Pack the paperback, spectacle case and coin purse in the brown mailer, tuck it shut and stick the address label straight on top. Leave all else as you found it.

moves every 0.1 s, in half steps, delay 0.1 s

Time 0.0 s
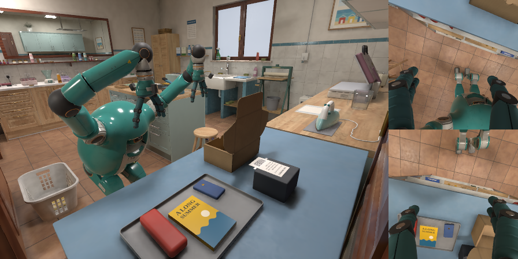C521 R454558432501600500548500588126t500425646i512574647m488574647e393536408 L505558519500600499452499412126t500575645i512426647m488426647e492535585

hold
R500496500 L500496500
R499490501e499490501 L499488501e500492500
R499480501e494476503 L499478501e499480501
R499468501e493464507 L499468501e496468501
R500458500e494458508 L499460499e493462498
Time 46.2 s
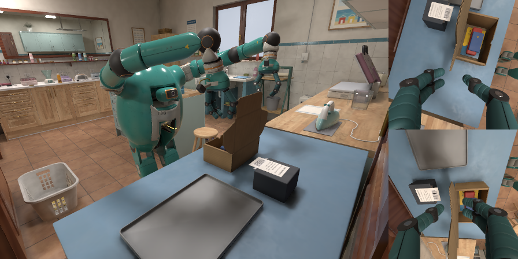C521 R524550411524597509431511571034t500474646i512525647m488525647e440509427 L581548471488594469418509556034t500526646i512476647m488476647e562507558

R504514493500498497500 L503526492496518498500
R503506497 L500514497497510500500
hold
L500500500
hold
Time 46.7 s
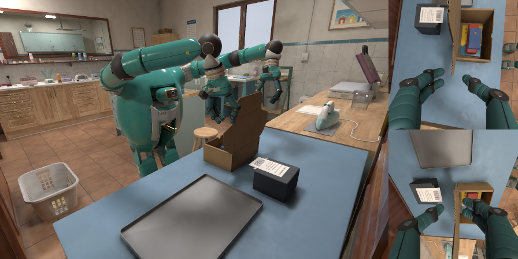C521 R525552409526596509430512570034t500474646i512525647m488525647e440510427 L581553469485593467425511565034t500526646i512475647m488475647e563509558

R501504501 L500502497
R501514504 L497518491
R503526509 L496536487
R504536510e497510494 L493546484
R507540507 L493544484
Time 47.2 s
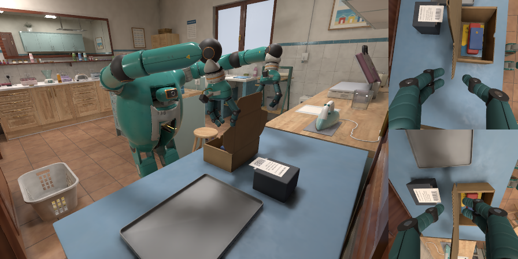C521 R525558411525596509430512570034t500474646i512525647m488525647e440512426 L580559467485593467425511565034t500526646i512475647m488475647e563512556

R508536506 L495538486
R508534506 L495534489
R506520503 L497518494
L500506497
hold
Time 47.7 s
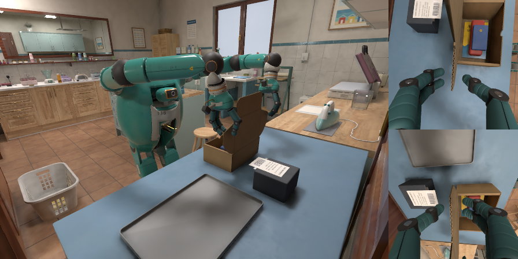C521 R527564412525596509430512570034t500474646i512525647m488525647e440515426 L579566464485593467425511565034t500526646i512475647m488475647e564515554

hold
Rt500505500i500495500m500496500 Lt500495500i500505500m500505500
Rm500495500 Lt500494500i500506500m500506500
Rt500506500i500494500m500495500 Lt500494500
Rt500506500i500494500m500495500 Lt500494500i500506500m500506500
Rt500506500i500495500m500495500 Lt500494500i500506500m500506500
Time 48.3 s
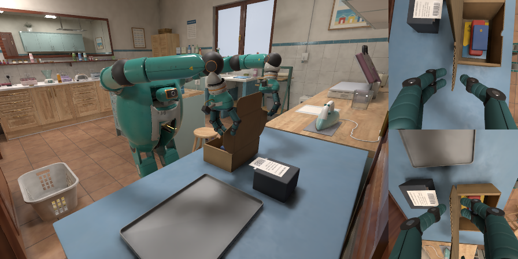C521 R527564412525596509430512570024t500479646i512520647m488520647e440515426 L579566464485593467425511565023t500520646i512481647m488481647e564515554

Rt500506500i500494500m500495500 Lt500494500i500506500m500506500
Rt500506500i500494500m500495500 Lt500494500i500506500m500506500
Rt500506500i500494500m500495500 Lt500494500i500506500m500506500
Rt500506500i500494500m500495500 Lt500494500i500506500m500506500
Rt500506500i500494500m500495500 Lt500494500i500506500m500506500
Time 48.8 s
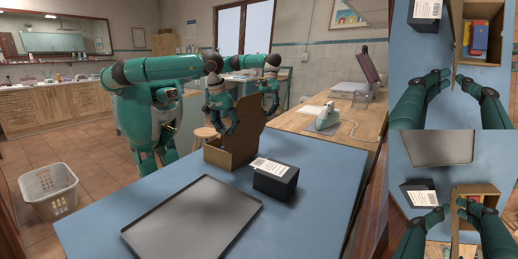C521 R527564412525596509430512570007t500488646i512512647m488513647e440515426 L579566464485593467425511565005t500511646i512489647m488489647e564515554

Rt500501500i500494500m500495500 Lt500495500i500506500m500506500
Ri500497500m500495500 Lt500492496i500506497m500506497
Ri500499499m500495500 Lt500481489i500514492m500515492
Rt500509496i500494497m500496498 Lt500472481i500521487m500522487
Rt500520490i500486493m500489494 Lm500522487
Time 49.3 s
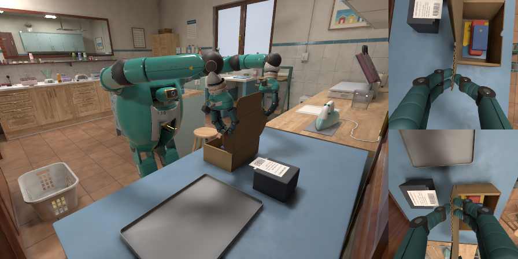C521 R527564412525596509430512570001t500489646i512508647m488507647e440515426 L579566464485593467425511565000t500507645i512493646m488493647e564515554

Rt500529483i500479489m500482489 Lt500472482i500522488m500523487
Rt500530481i500476487m500479488 L499498501
R497500503500508500500 L497498503500492500500
R496500507500518500500t500528482 L494498506500482500500
R493500510500528500500 L488498508500474500500
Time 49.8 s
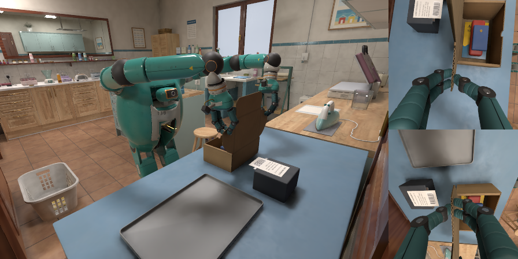C521 R527564412526596508433512573000t500493645i512506646m488506646e439515425 L579566464486593467422511562000t500507645i512493646m488493646e564515556

R493500513500534500500 L486498508499466499500
R493500513500536500500e483482494 L484500509500462500500
R494500514500536500500 L484500507500464500500e498478518
R494500514500536500500 L483500505500464500500
R497498514501536499500 L482498504500464500500
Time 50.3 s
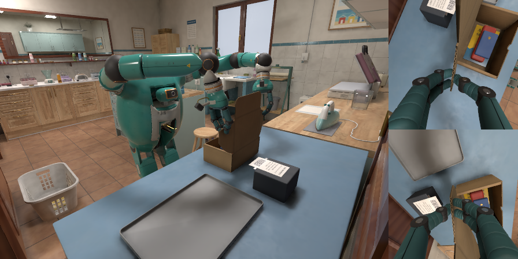C521 R525564415527596499460512591000t500492645i512506646m488507646e435511424 L576566467498593464407512535000t500506645i512494646m488492647e564510562

R498500516501538499500 L482500504500462500500
R498500516500536500500 L483500502500462500500
R498500516500536500500 L482498501499462501500
R500500517500538500500 L480498499500464500500
R501498516500538500500 L482498498500464500500
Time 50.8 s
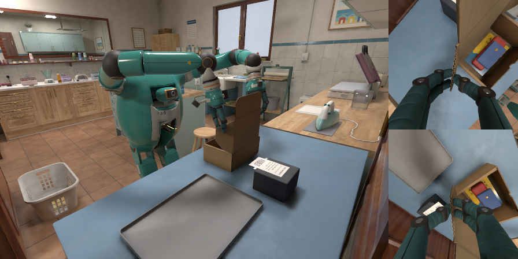C521 R524564419525596491493511599000t500492645i512506646m488507646e434508424 L571566468510593465401511500000t500506645i512494646m488492647e563506563

R501500516500536500500i500478488e514482512 L482500495500462500500
R504500516500536500500 L482500495500462500500
R504498516500536500500 L482498495500464500500
R505500517500536500500 L483498494500464500500
R507500516499536501500 L483498491500462500500e488484470
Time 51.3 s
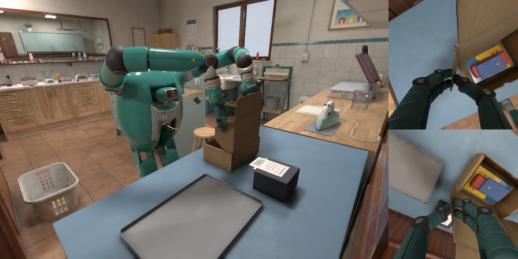C521 R524564422521596483527511596000t500492645i512506646m488506646e438504427 L567566467521593471406511467000t500506645i512493646m488492647e561504558

R507500516499538501500 L483500491500462500500t500473483m500525486
R508500514500538500500 L483500491500464500500
R508500514499536499500 L485500490499464499500
R508500514497534497500 L485500490497464497500
R502504517494534494500e512486513 L482504495493466493500
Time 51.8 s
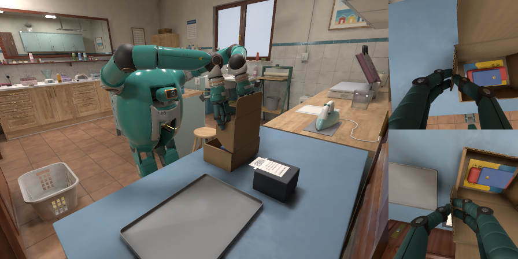C521 R526564426514596476558512580000t500492645i512506646m488506646e444503432 L563566465531593479423511437000t500506645i512493646m488492646e558501549

R495508521490530487500e501482507 L479508501488470490500
R487512524482518481500 L477514511481480483500
R481518524478508477500 L477520516477490475500
R477524525477504475500 L475526521475496474500
R477526522475502474500 L478528521475498474500e504506502
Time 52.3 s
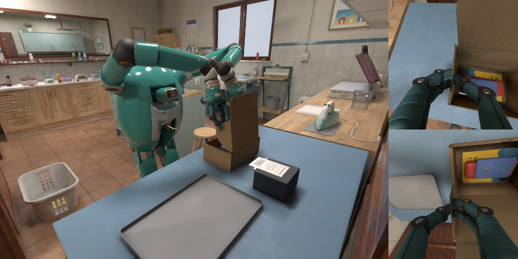C521 R523567431524589460574510566000t500492645i512506646m488507646e440498431 L557570467548583473439510422000t500506645i512493646m488493646e558500550

R478528521475500474500 L481530518475500474500
R481530518475500474500e501500501 L481532515475500474500
R483530517474500475500 L484532515474500472500
R484532515475500477500 L485532514475502474500
R487528510481498480500 L488526511482502478500
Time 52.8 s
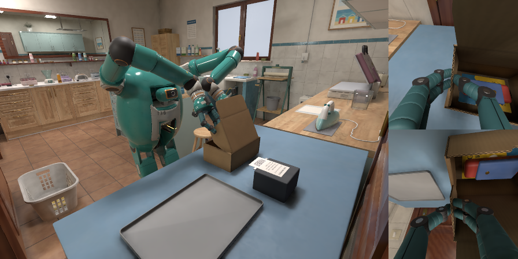C521 R518574436543568441576507565000t500492645i512506646m488507646e441500431 L552577472566560455440506420000t500506645i512493646m488493646e559508546

R491518505486498485500 L493516504488502484500
R496510501 L496508501492500491500
R497504500496502498500
hold
R500502500
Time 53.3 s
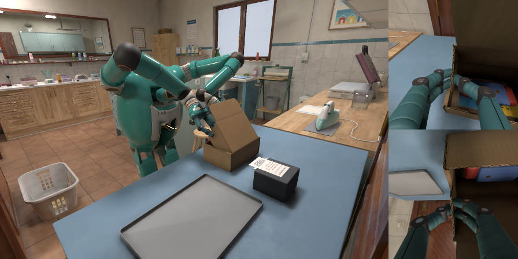C521 R516577437550558436576506565000t500492645i512506646m488507646e443503431 L551581473571550450440504420000t500506645i512493646m488493646e559512543

Lt500480488i500518491m500519490
Lt500493497i500506498m500507498
Lt500501500i500499500m500499500
Lt500502500i500498500m500498500
Lt500503499i500497499m500497499
Lt500504499i500497499m500497499
Lt500508500i500492499m500492499
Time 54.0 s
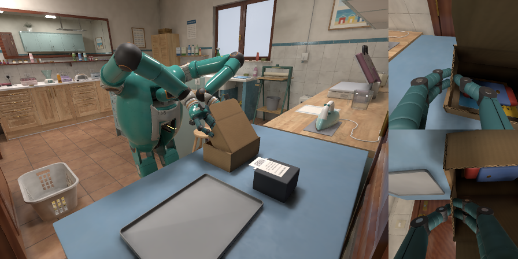C521 R516577437550558436576506564000t500492645i512506646m488506646e443503431 L551580473571550450440505420003t500510645i512490647m488489647e559512543

Lt500507501i500492500m500493500
Li500494500
Lt500503501i500498501m500499501
Lm500501500
Lt500501500i500501500
L499500501
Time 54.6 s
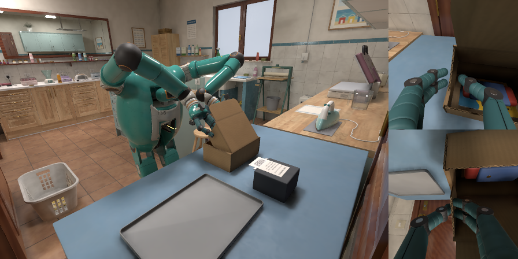C521 R516577437550558436576506564000t500492645i512506646m488506646e443503431 L551580473571550450440505420018t500518646i512482647m488483647e559512543

R500502500
L499498501501502501500
R500504500499500499500 L491494505504506507500
R499506501496500496500 L487490512505510514500
R497512503493500493500 L490488521509514521500
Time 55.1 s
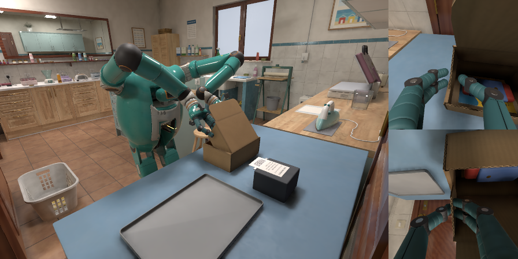C521 R516578438551556435576505564000t500492645i512506646m488506646e443504431 L549579475564556448436503423018t500518645i512483647m488483646e560509547

R497516503490500490500 L502486531513516526500
R494524503483500485500 L534486548516512529500e513458618
R493532504479500481500e536542512 L562490557519506532500
R494528503482500481500e532540514 L564494550516502526500
R497518503486500485500 L549494534512502519500
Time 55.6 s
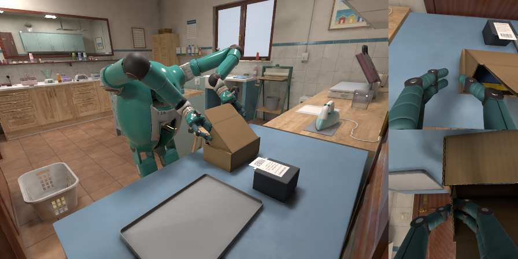C521 R515583439558540429577504564000t500493645i512506646m488506646e450512433 L558577487545576453431497428018t500518645i512483647m488483646e562501575

R497510500 L524498516507502510500
R499506499
hold
hold
Rt500515492i500489495m500489495 L516502488498504507500t500509500i500491500m500491500
Rt500501500i500499500m500499500 L533504474497510514500t500517500i500483500m500483500
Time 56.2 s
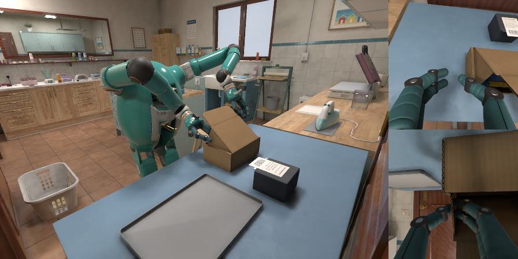C521 R515584439559536428577503564000t500492645i512506646m488507646e451514433 L562577488539580454429494430021t500520645i512482647m488482646e562500580

Rt500498500i500501500m500501500 L549506464497516523500t500524500i500476500m500476500
Rt500497500i500502500m500502500 L559506458495520527500t500527500i500473500m500473500
R500500497t500497499i500503499m500503499 L565506452494520528500t500521500i500478500m500478500
R499500501t500494500i500507500m500506500 L562504449492522530500
R491494508504496502500t500495500i500507500m500506500 L555504445492522530500e516552465
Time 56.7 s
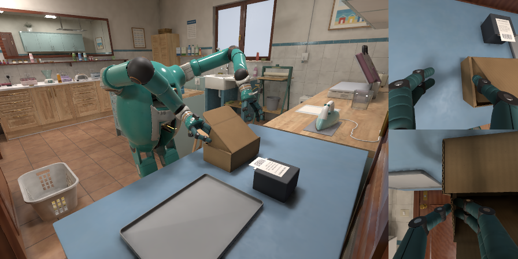C521 R514584439559536428577503564004t500489645i512509646m488510646e451514433 L576578477514583447423475441083t500551646i512451647m488451647e563505578

R484488518510490504500i500505500 L541506439492522530500
R475474529514486509500i500502500 L513506430492522530500
R468464539519486512500 L487508419491522528500
R469446543521490516500 L464506416491520525500
R473432542522496520500e456420503 L448508417494518522500
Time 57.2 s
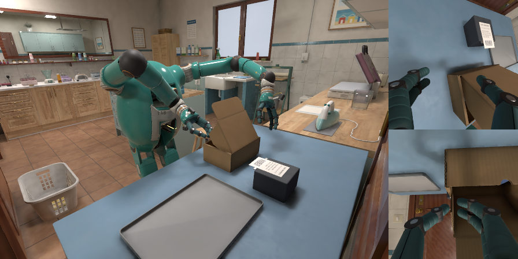C521 R508578447562549439570500571014t500484645i512515646m488515646e442503430 L580580458480578441423450460089t500553646i512447647m488447647e565522560

R486422541522500523500e460414516 L443506416494516522500
R502418537519502523500e467422523 L443508422495514521500
R528418529515506522500 L451506439495510515500
R546424522511508520500 L460510458497508511500
R557430520508506520500 L467510474498506507500
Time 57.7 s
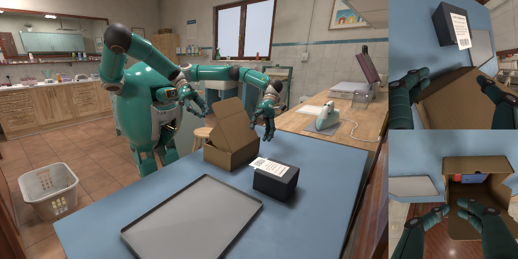C521 R509557457549570448571503571014t500484645i512515646m488515646e436484437 L564581438458570442430435472089t500554646i512447647m488447647e560531540

R565430516507506519500 L468510481497504506500
R563432514505508517500 L468510484498502504500
R559438513504508516500 L466512485498504504500
R546452508503506511500 L468510486498504504500
R531468506501502507500 L472510488498502504500
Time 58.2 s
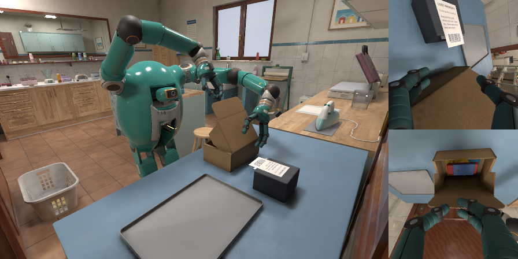C521 R524540461533580449574511566014t500484645i512515646m488515646e446480448 L555584433452567443432431476089t500554646i512447647m488447647e558534536

R517484503 L482506492
R504494502500500500500
R500500500
hold
hold
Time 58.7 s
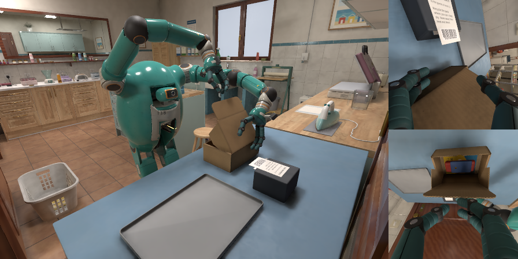C521 R527537462531581450574513566014t500484645i512515646m488515646e448480450 L552585432451566442433430477089t500554646i512447647m488447647e558535536

hold
hold
R500502497
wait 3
R503512500499504499500 L497500506501500501500
R506526500497506497500e512502510 L493500513501502501500
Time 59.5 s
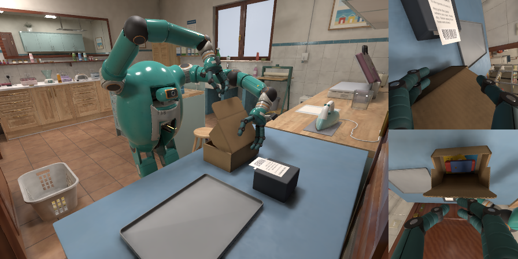C521 R527537461531581450575513566014t500484645i512515646m488515646e448481450 L552585432451566443433430477089t500554646i512447647m488447647e558535537

R507530499497504497500e514506509 L494502514
R507526496497504497500 L496502510
R507524493 L498498504
R504528496
R497524503499500499500
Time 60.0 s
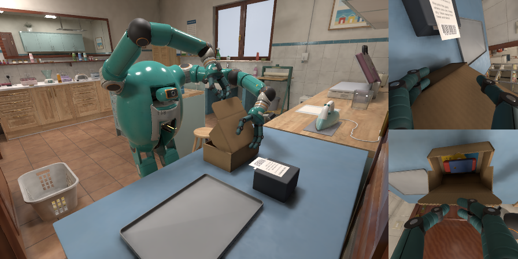C521 R529545461530579447577512562014t500484645i512515646m488515646e451483451 L551585434450566443433429477090t500554646i512447647m488447647e559534539

R490528510
R490532510
R491534508500500500500t500500501
R491538508 Lm500501500
R493538507
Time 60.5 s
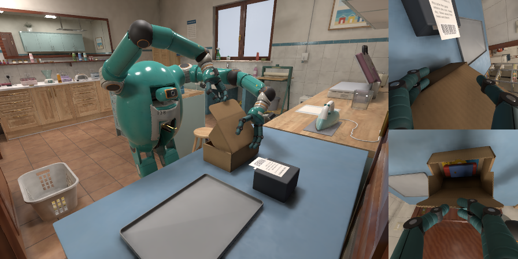C521 R526550464531578445578513562015t500484645i512515646m488515646e452484451 L551585434451566443432430478090t500554646i512447647m488446647e559535538

R494538506501498499500 Lm500502500
R494540506
R493548507t500501501 Lm500503500
R490556510501498501500m500500501e514518500 L497500503500500500500
R491562508e516520502 L496500504499504496500
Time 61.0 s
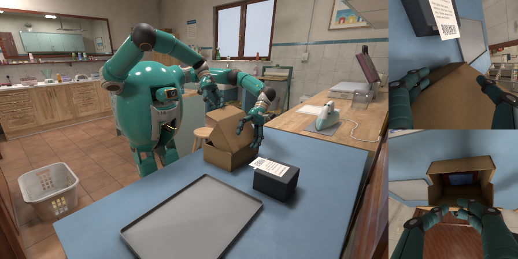C521 R523560467531578445578512562015t500483646i512515646m488515646e455488451 L551585434450566443432430478090t500554646i512447647m488447646e559535539

R493562504t500501500 L493500504496508493500
R500560497503498497500t500501500 L490502507493512487500
R504560490508496500500 L488504508495514483500
R509542489518494508500 L491504505496512484500
R509520486527494513500t500500499m500503501 L494504503497510489500
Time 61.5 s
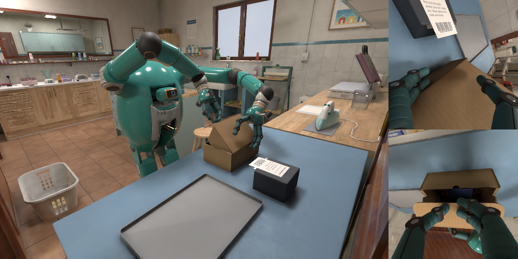C521 R523575468532580450576510564013t500485646i512515646m488513646e457496448 L549586436452569445423437489090t500554646i512447647m488447646e560533540

R507510487532496516500m500504501 L497502503499506493500m500502501
R507508487533496518500m500505502 L497502503500504494500
R509508489532496519500t500499500 L497504503500504494500
R510508488532498522500 L497504503499506496500
R512508486532498522500m500505502 L497504503500506494500
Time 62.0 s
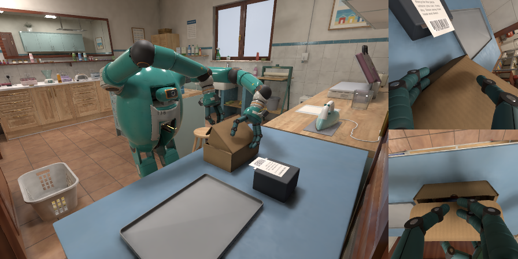C521 R524578466519595476572503569013t500484645i512515646m488513646e453503439 L548586436454571447418443494090t500554646i512447647m488447647e560532540

R513510488529498522500m500506502 L497504503500504494500
R512510489522500518500 L496504501500504494500m500502500e500488497
R510508490515500513500m500505502e513518505 L499504501500504497500
L499502501501502499500
R503500497503500503500m500504502
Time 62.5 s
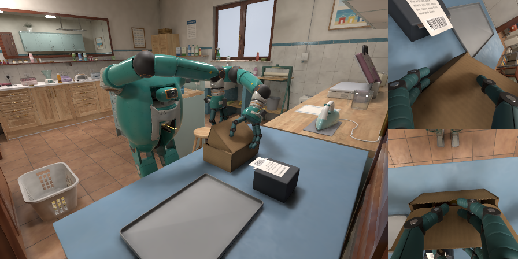C521 R526580464503600497571500570014t500484645i512515646m488515647e456510439 L548587437455573448415447498090t500554646i512447647m488447647e560531540

hold
L499502501500500500500
Lt500501500
R501504499t500496500i500504500m500507500
R500516500500498500500t500494500i500506500m500510500 L496506501502506493500
R499530501500496500500m500510500 L494508503502512484500
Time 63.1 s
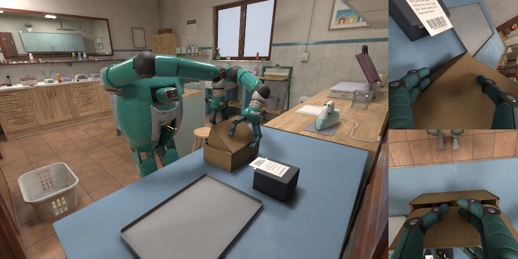C521 R526580463502600497571500570018t500482645i512517646m488517647e456511439 L548587437456573448415448499090t500554646i512447647m488447647e560530540

R500528503m500509500 L491512503505516476500
R497516503 L491514503508520470500
R481498512 L491514503514520468500m500499500
R464486517500504497500m500501500 L492516500516520468500t500499500
R457480516500508494500m500497500 L494512497516516471500
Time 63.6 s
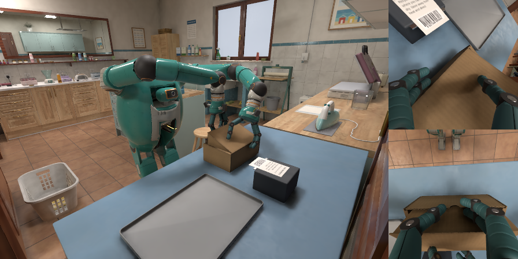C521 R523584466502600497570500571029t500478645i512521647m488527647e454511437 L546589438467586460406468510091t500555645i512447647m488448647e556524533

R456480509502514493500m500494500e461470476 L497512497515512475500
R462482492502522490500 L499512499512508481500t500498500
R468484478502528487500 L500514500507506487500
R471484470502532484500 L501514501504502493500
R474484467502534482500
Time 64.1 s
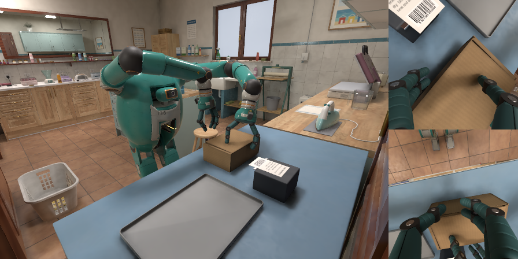C521 R513580464512599497582492556026t500478645i512521647m488522647e441504429 L545592437478594472403482516091t500555645i512447647m488448647e552522527

R481484466500534483500 L504494499503496497500t500497500
R487486463502532484500 L510482499506488497500
R498488458502532484500 L516462499509478497500
R507492452500534483500e471492489 L521452502511470497500t500500501
R517494451500532483500e480494494 L524462513511466497500
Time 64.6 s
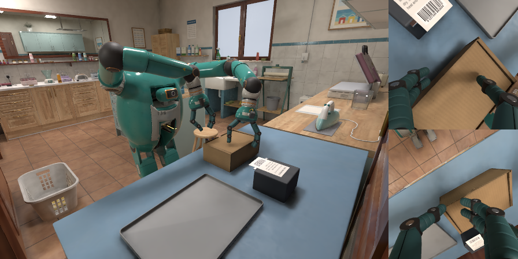C521 R510576453526596492593477528026t500478645i512521647m488521647e430502424 L548587437483595475401483503089t500553645i512447647m488448647e550517526

R523494448500532483500 L523480527514464498500t500501500
R525494448500532483500 L523490536514464498500
R527496447500532483500 L523494536514464498500
R530496447500532483500 L524494537514464498500
R534498449500532483500 L524494537514464498500
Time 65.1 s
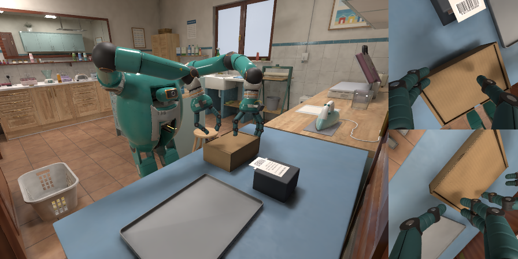C521 R517574439538591483592461499026t500478645i512521647m488521647e427503422 L555582446492598483406487468090t500554645i512447647m488448647e551510529

R539500452500532483500 L523496539514466498500e498476510
R545500452500532483500 L522496537514466498500
R551500452500532483500e531510509 L523494536514464498500
R555504453500532483500e536514512 L522498535514466498500
R559502452499534482500e542520515 L519498529511472497500
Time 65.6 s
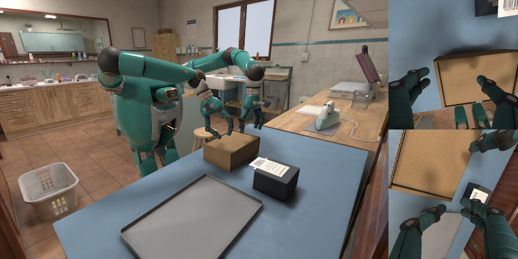C521 R530574425545585471580448471026t500478645i512521646m488521647e434507424 L561581456498600495422496437090t500554645i512447647m488448647e551505532

R559502452499532482500e543522517 L514494520509482497500
R558512456500530483500e546528520 L505498511504490499500
R555518462500526486500
R547516472500522489500
R539520480499516490500
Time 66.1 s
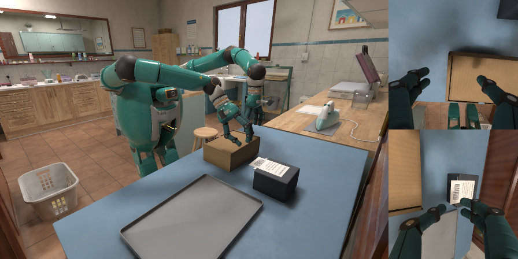C521 R545576413546578459561438450026t500478645i512521646m488521647e447515430 L564580460500600499431500428090t500554645i512447647m488448647e551504533

R521512491 L500502500
R506504497499502499500
L500500500
hold
R500504500 Lt500495500i500504500m500503500
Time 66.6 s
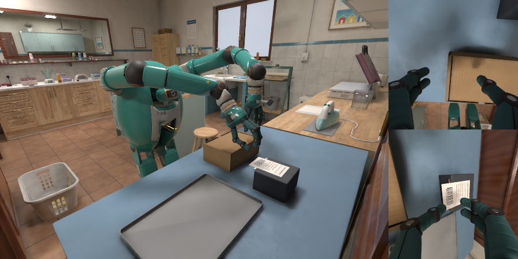C521 R549578411547577456556436448026t500478645i512521646m488521647e449517431 L564580460500600500431500428090t500554645i512447647m488448647e551504533

R504514496500502500500 Lt500488500i500511500m500511500
R509528492 Lt500488500i500511500
R510538490 Li500512500m500511500
R509540492 Lt500495500i500512500m500512500
R506532494 Lt500497500i500512500m500512500
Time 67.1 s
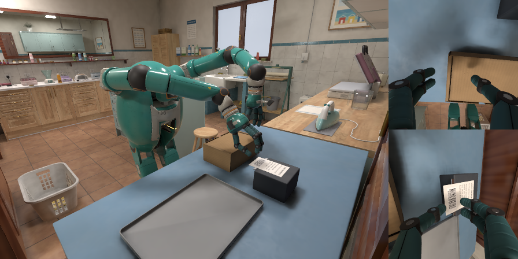C521 R551585409546577455555436447026t500478645i512521646m488521647e452522433 L564580460500600500431500428064t500542645i512461647m488461647e551504532

R503526497 Lt500494500i500512500m500512500
R502520496 Lt500489500i500512500m500512500
R503516494 Lt500488500i500513500m500513500
R506510494e508502506 Lt500488500i500511500m500511500
R506506497 Lt500488500i500506500m500506500
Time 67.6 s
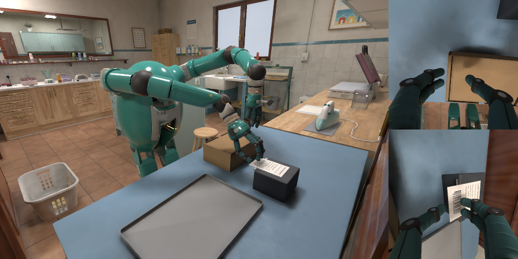C521 R552591408546577455555436447026t500478645i512521647m488521647e453526434 L564580460500600500431500428033t500529646i512479647m488479647e551504532

R504500499 Lt500497499i500503499m500503499
Lt500488496i500511496m500511496
Lt500497500i500501500m500502500
Lt500490498i500507498m500507498
Rt500504500i500496500m500495500 Lt500501502i500496502m500496502
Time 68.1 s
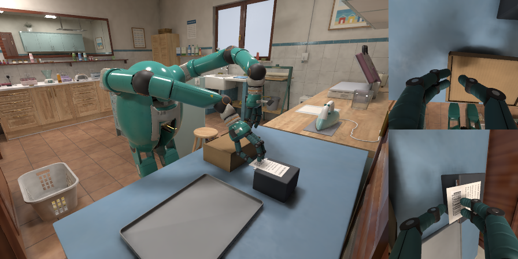C521 R553591407546577455555436447026t500478645i512521646m488521647e454526434 L564580460500600500431500428014t500517644i512486646m488486646e551504533

R501504499t500505500i500495500m500494500 Lt500497499i500502499m500502499
R502506496m500494500 Lt500503501i500496501m500496501
R501506499t500505500i500495500m500494500 Lt500502501i500497501
R500502500t500505500i500495500m500494500
Ri500495500m500494500 Lt500501501
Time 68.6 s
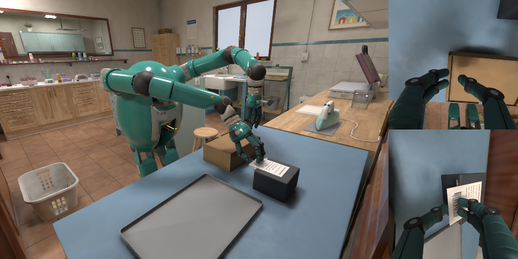C521 R553591407546577455555436447012t500485645i512514647m488513647e454526434 L564580460500600500431500428017t500518645i512484646m488484646e551504533

Rt500505500i500495500m500494499
Rt500505500i500495500m500499499
Rt500506500i500498500
Rt500503499i500498499m500496499
R502500496497500497500t500504498i500496498m500495499
